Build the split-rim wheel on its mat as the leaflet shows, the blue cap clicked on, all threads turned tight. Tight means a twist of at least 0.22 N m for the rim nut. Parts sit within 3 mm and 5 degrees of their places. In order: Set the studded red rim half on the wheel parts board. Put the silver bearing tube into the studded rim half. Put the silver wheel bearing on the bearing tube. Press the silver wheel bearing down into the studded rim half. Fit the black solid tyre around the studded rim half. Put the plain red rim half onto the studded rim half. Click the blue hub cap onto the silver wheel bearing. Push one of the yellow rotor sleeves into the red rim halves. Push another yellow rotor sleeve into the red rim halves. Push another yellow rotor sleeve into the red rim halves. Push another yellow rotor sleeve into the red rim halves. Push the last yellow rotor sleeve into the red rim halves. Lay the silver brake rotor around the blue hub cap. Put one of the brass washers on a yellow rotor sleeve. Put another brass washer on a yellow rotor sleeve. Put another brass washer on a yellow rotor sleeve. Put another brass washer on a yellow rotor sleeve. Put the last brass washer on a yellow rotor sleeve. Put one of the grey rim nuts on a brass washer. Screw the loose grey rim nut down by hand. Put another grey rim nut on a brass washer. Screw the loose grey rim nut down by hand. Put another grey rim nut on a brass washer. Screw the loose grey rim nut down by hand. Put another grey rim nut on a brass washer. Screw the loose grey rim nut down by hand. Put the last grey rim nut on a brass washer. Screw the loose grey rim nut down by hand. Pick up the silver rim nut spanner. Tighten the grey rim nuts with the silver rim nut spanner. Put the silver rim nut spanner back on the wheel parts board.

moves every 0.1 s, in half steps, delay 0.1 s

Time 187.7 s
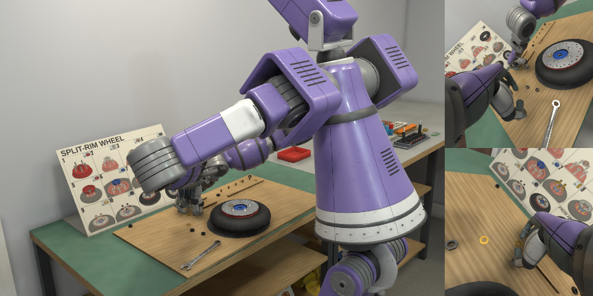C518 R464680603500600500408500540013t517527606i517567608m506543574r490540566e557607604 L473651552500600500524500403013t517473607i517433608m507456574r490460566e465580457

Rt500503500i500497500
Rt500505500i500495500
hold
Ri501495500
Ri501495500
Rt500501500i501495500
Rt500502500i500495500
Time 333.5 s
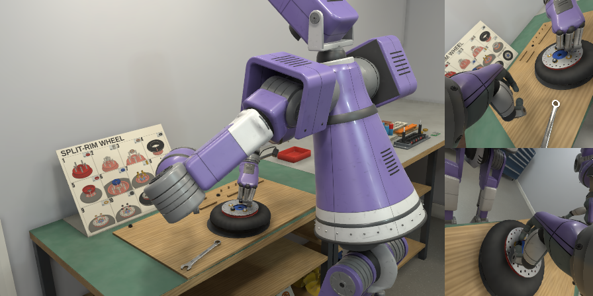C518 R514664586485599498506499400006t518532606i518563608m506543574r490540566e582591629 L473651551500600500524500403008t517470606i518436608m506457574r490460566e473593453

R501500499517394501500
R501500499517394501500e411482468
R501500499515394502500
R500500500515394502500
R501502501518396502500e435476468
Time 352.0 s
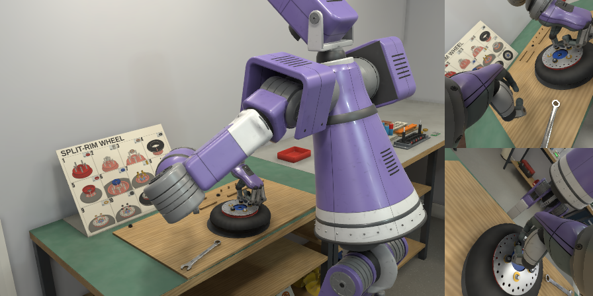C518 R515665585486599497592512462006t518531606i518562608m507543574r490540566e559589620 L473651551500600500524500403008t517470606i518436608m506457574r490460566e473593453

R500500500511440500500
hold
hold
hold
R500500500500504500500t500505500i500495500
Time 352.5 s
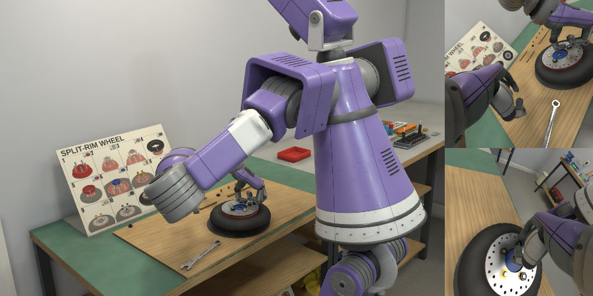C518 R515665585486599498598514488006t518531606i518562608m507543574r490540566e555587618 L473651551500600500524500403008t517470606i518436608m506457574r490460566e473593453

R499500499497510500500
R500500500494524500500i500495500
R499500501494544500500t500502500i500500499
R499500501490572498500t501499499i501497498
R497502500487596498500t501503497i501493496m500500497r500500498e556518528
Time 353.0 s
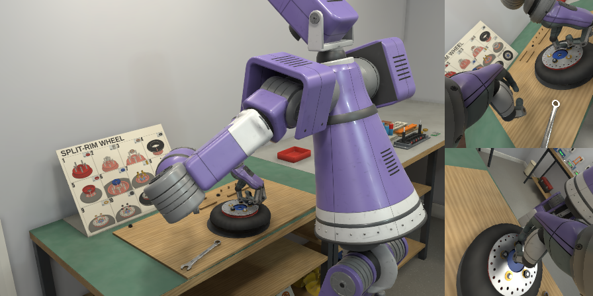C518 R515664585486599498589512457001t517535606i518560608m507543574r490540566e560589620 L473651551500600500524500403008t517470606i518436608m506457574r490460566e473593453

R499502501485608498500t501506496i502490495r500500497
R497500503485610498500t501508496m500500497
R498500504485610498500t501509496i502490495m500500497r500500497e591516528
R498500504483610499500m500500497r500500497
R500502503483610499500m500500497e598508521
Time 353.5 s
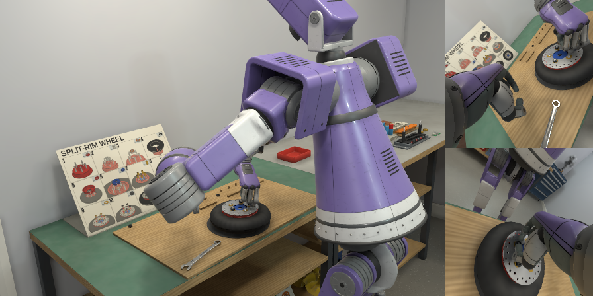C518 R514664586486599499512500401001t518535605i518559609m507544569r490540561e581594627 L473651551500600500524500403008t517470606i518436608m506457574r490460566e473593453

R500502503483612499500m500500497r500500497
R501502501485604498500
R501502501485598498500t500507497m500500497r500501497e578512499
R503502500487590498500e574532483
R501502499489586500500
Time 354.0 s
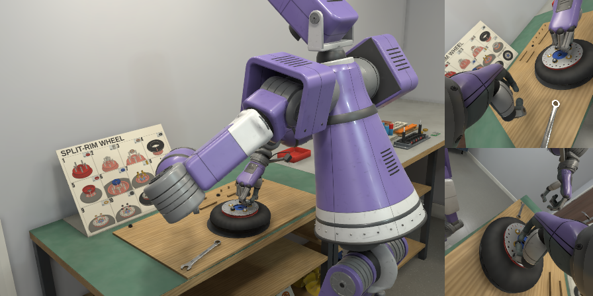C518 R514664586487599498427489432001t519535605i518559608m507544565r490541557e603597628 L473651551500600500524500403008t517470606i518436608m506457574r490460566e473593453

R503502497489586500500i502490494m500501498r500501499
R503502497486592499500
R502502496486602499500
R501502499487606498500r499501499
R501502499487612498500
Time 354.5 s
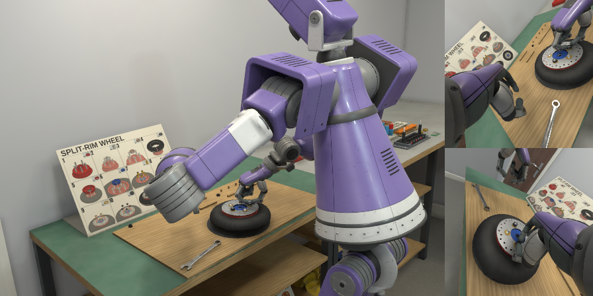C518 R515664587487599497402487512002t518535606i518558608m507545563r490542556e616617610 L473651551500600500524500403008t517470606i518436608m506457574r490460566e473593453

R501502499487614498500
R500502497487612498500
R500500497485614498500
R500500497486608497500e427546377
R500500497492572497500
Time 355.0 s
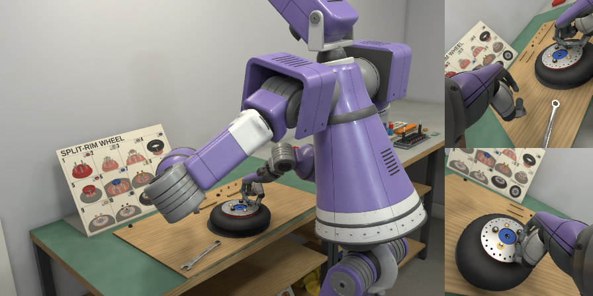C518 R516665587485599497458497591002t518534606i519558608m507545563r489543556e606635577 L473651551500600500524500403008t517470606i518436608m506457574r490460566e473593453

hold
hold
R499500499501496499500t500507497i501493496
R497500497503486500500t500503499i500497499
R497500500507452502500t500499500i500501500
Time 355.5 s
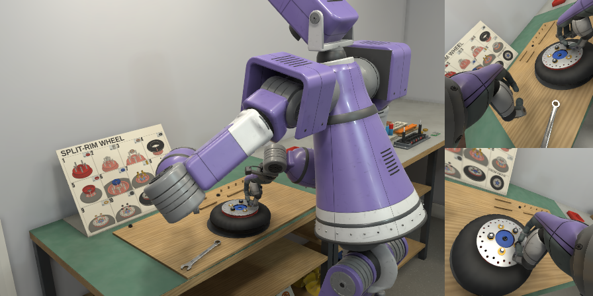C518 R516664586486599498467497594002t518534606i518558608m507545563r489543556e604636574 L473651551500600500524500403008t517470606i518436608m506457574r490460566e473593453

R497502500510416502500t500498500e557470594
R499502501513398502500t500497500i500502500
R499500501515394502500t500497500i500503500
R499498501514394503500e533424622
R499498499513394502500t500501500i500503500m500499503r500499503
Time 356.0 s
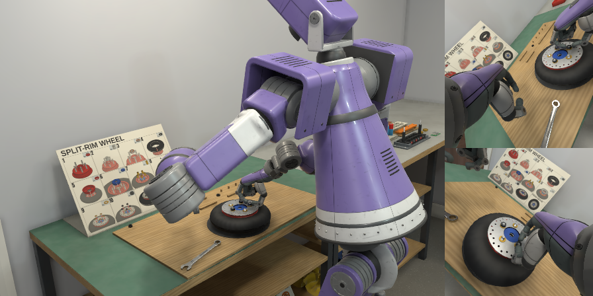C518 R515665586486599498407488535007t518530606i518561608m507545563r489543556e616623602 L473651551500600500524500403008t517470606i518436608m506457574r490460566e473593453

R499500499513396502500t500501500m500500506r500499505
R499500501513394502500m500500506r501499505
R499498501511404503500m500500506r501499506
R498498504511412503500m500499505r500499505
R497500503510416502500m500499504r500499504
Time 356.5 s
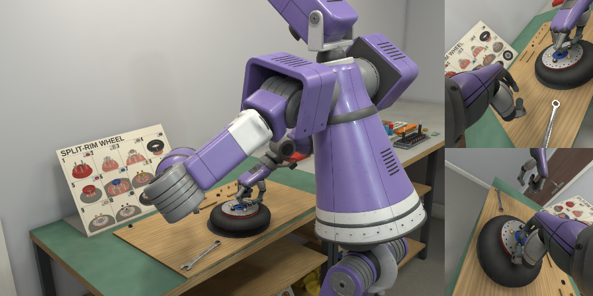C518 R515665586486599498415487448007t518531606i518563608m507544572r490541564e608602625 L473651551500600500524500403008t517470606i518436608m506457574r490460566e473593453

R497498503510416502500
R497498500510414502500
R499498496511406500500
R499498496514398501500
R499498496515396502500
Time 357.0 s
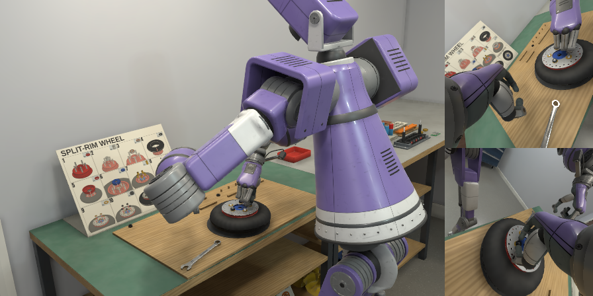C518 R514665586486599498481495402006t518531606i518563608m507543574r490540565e590595629 L473651551500600500524500403008t517470606i518436608m506457574r490460566e473593453

R500498497515394502500e406486484
R500500497514396501500
R501500499515394502500
R501500499515394502500e415480473
R500500500517396501500
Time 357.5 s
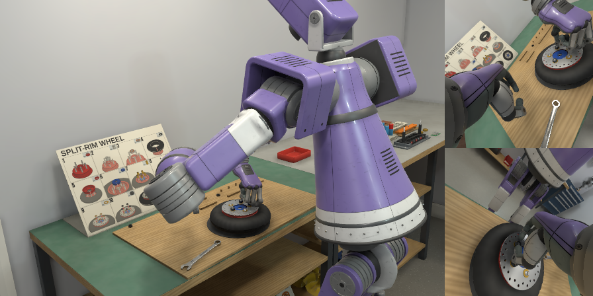C518 R515664585485599497569508428006t518531606i518563608m507543574r490540565e567591623 L473651551500600500524500403008t517470606i518436608m506457574r490460566e473593453

R501500499517396501500
R503500500515402502500e444476472
R501500501510436502500
R500500500506476500500
hold
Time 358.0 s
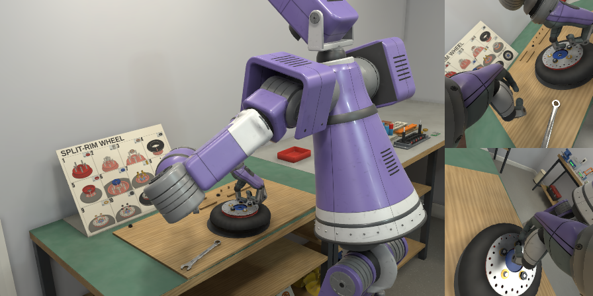C518 R515664585486599498598514487006t518531606i518563608m507543574r490540565e556587618 L473651551500600500524500403008t517470606i518436608m506457574r490460566e473593453

R500500500
Rt500503500i500497500
R500500500500504500500t500505500i500495500
R500500500497510500500i500495500
R500500500496526498500i501495500
R499500501494544500500t500498500i500498499
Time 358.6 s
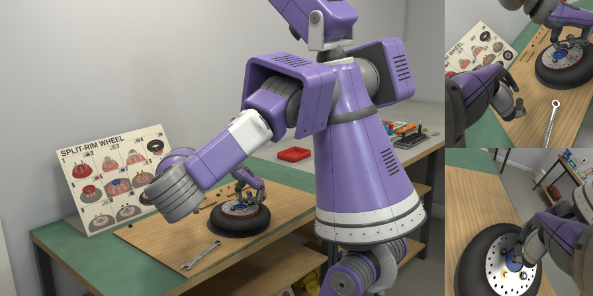C518 R515664585486599498597513481001t517535607i518559609m507543574r490540565e557588618 L473651551500600500524500403008t517470606i518436608m506457574r490460566e473593453

R497502500490572498500t501502498i501495497m500500499r500500499
R496502501486596499500t501506496i501492495m500500497r500500497e556520528
R497500503485608498500t501508496i502491495
R498500504485608498500t500509496i502490495m500500497r500500497
R498500504485610498500m500500497r500500497e591516528
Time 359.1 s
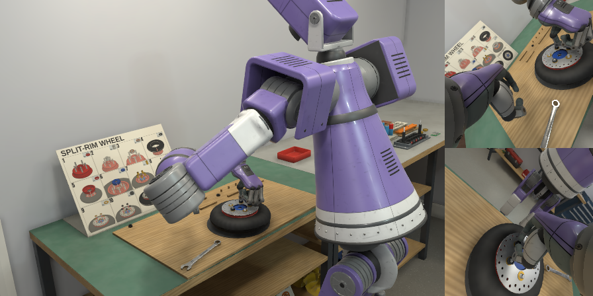C518 R514664585486599498557507418001t518535606i519559608m507543571r490541563e572593625 L473651551500600500524500403008t517470606i518436608m506457574r490460566e473593453

R500500503485612498500m500500497
R500500503485612498500m500500497r500500497
R500502503483608499500i502489494m500500497r500501497e596506515
R501502504483604499500
R501502501486600499500m500500497r500501498e581514496
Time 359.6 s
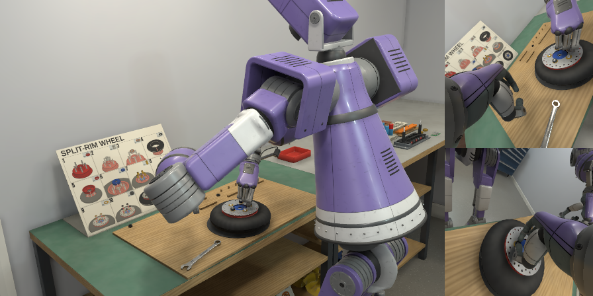C518 R514664586486599498462493408001t518535606i519559609m507543566r490541558e596595629 L473651551500600500524500403008t517470606i518436608m506457574r490460566e473593453

R503502500487594498500e579536479
R504502499486588499500
R503502497486586499500m500501499r500501499
R502502496487592498500
R502502496487600498500
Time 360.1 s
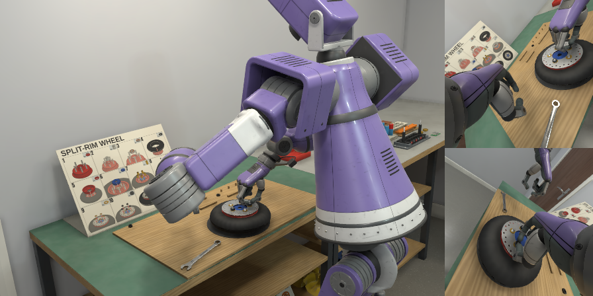C518 R515664587487599497407487467001t517535606i520558609m507544564r490542556e613608620 L473651551500600500524500403008t517470606i518436608m506457574r490460566e473593453

R501502499486606499500
R501502499486612499500
R501502499487612498500
R501502499487614498500
R500500497486612497500
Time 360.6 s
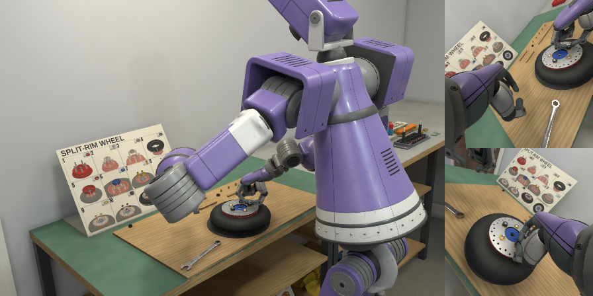C518 R515665587486599497421491560001t517534606i520557609m507544563r490543556e613631589 L473651551500600500524500403008t517470606i518436608m506457574r490460566e473593453

R500500497486604497500t503509496m500501499e430542383
R500500497490568498500
R500500497499528499500
hold
hold
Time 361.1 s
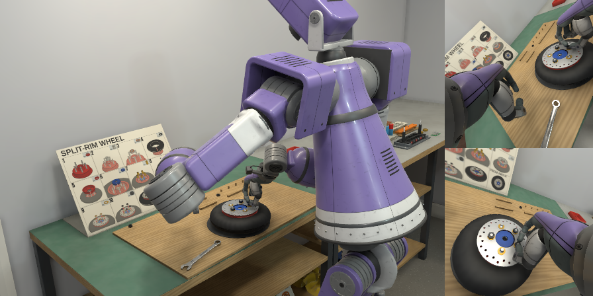C518 R516665586486599498469498595002t517534607i520557609m507545562r490543556e604636572 L473651551500600500524500403008t517470606i518436608m506457574r490460566e473593453

R499500499500496500500t501507497i500493496
R499500499501484501500t501502499i500498499
R497500500507450502500t500499500i500501500
R497502500513414502500t500498500e558470596
R499502501515396502500t500498500i500502500
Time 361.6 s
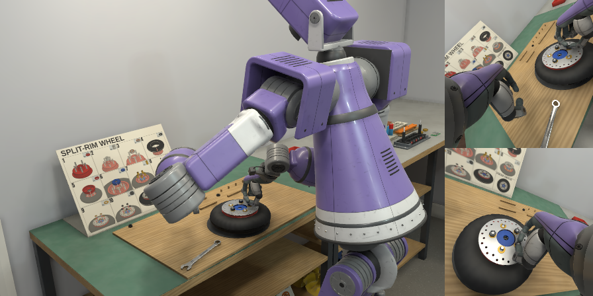C518 R515664586486599498447494584003t517534607i520558609m507545562r490543556e610633583 L473651551500600500524500403008t517470606i518436608m506457574r490460566e473593453

R499500501515392502500t500497500i500503500
R499498501513392502500t500497500i500503500
R497500500513390502500t500499500i500504500m500499502r500499502e506408628
R499500501513392502500t500501500i499502500m500499507r500499505
R499498501511396503500i499501499m500499508r500499505
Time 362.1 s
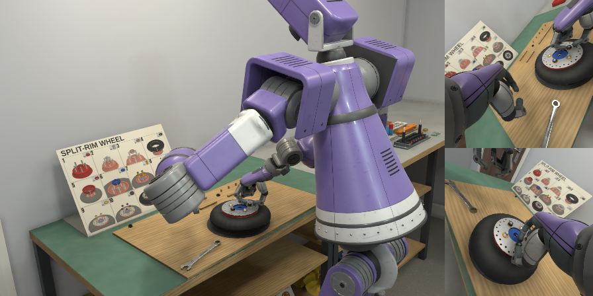C518 R515665586487599498401487501008t517530607i520562609m507545563r490542557e615613614 L473651551500600500524500403008t517470606i518436608m506457574r490460566e473593453

R499498501511402503500i499500499m500499507r500499506
R498498504511412503500m499500505r500499505
R498498504513412502500i499500500r500499504
R497498503511414500500m500500502
R496498498511412500500
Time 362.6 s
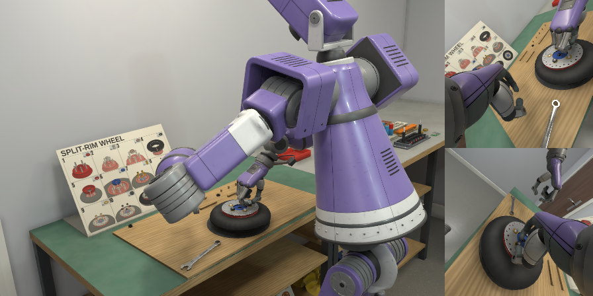C518 R515665586486599499434490426006t518532607i518563608m506544573r490540565e600596629 L473651551500600500524500403008t517470606i518436608m506457574r490460566e473593453

R499498496511402500500m500500501
R499498496513394502500e410492491
R497498497514392503500
R499500499515398502500
R501500499510432499500
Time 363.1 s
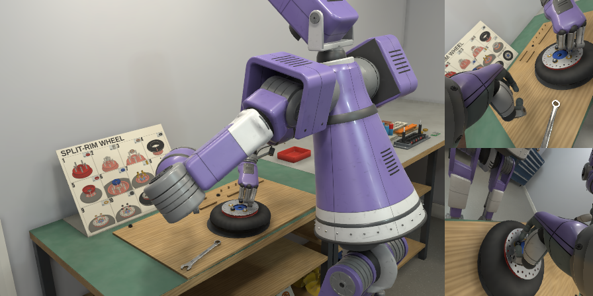C518 R514664586485599497518500402006t518532607i518563608m506543574r490540566e578594626 L473651551500600500524500403008t517470606i518436608m506457574r490460566e473593453

R500498500504470499500
hold
hold
R500502500501504499500t500502500i500498500
R500502500500510500500t500505500i501495500
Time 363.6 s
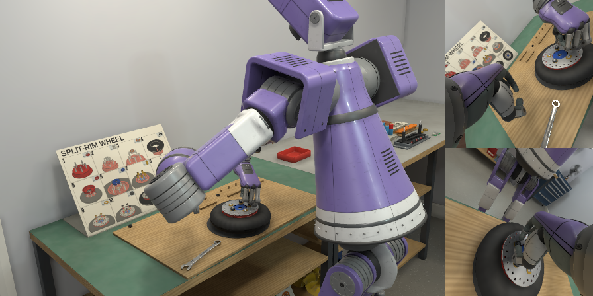C518 R514664586486599497539503408006t518532607i518563608m506543574r490540566e575593625 L473651551500600500524500403008t517470606i518436608m506457574r490460566e473593453

R500500500497526500500e519498509
R501500501494544500500i501495500
R500500503490568498500t500497500i500497500
R500502503487592498500t500500498i500497498
R500502503485604498500t501505496i501494496m500500497r500500497e590504515
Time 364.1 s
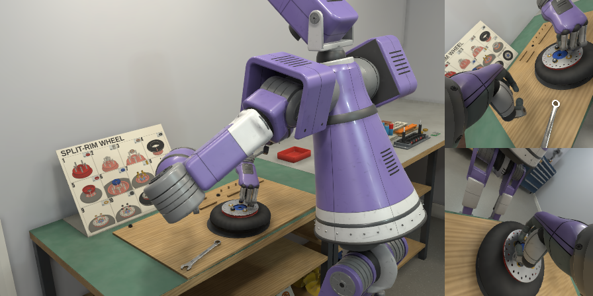C518 R514664586487599498500498400002t517534607i518559609m506543574r490540566e587595628 L473651551500600500524500403008t517470606i518436608m506457574r490460566e473593453

R501502504485608498500t501508495i501491494
R501502504486600499500i502491495m500500497r500500497e578508499
R503500500486594499500t501509496i502490495m500500497r500500497e583542475
R501500499486592499500m500500497e584578447
R501500499486592499500m500500497r500500497e575590428
